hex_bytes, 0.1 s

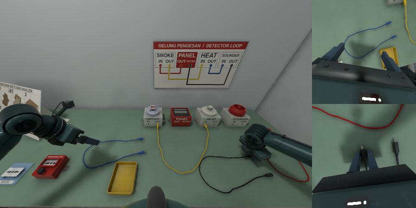R 495 525 289, 42 90 6, 14 0 -99, 22. L -294 364 280, 20 89 42, 90 0 -43, 110. Base. Head 0 35. Camera 541, 0 57 82, 100 0 0

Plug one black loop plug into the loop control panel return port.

800800800806803804FFF800800800800800800000800800800800800
